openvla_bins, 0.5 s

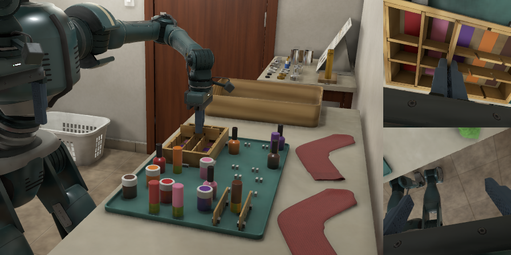R -293 -1 737, -2 94 33, -46 29 -84, 110. L 24 3 1342, -1 94 33, -31 31 -90, 3. Base. Camera 520, 2 -94 -33

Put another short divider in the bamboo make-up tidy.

128 128 128 128 128 128 255 128 138 131 128 128 128 0 128 128 128
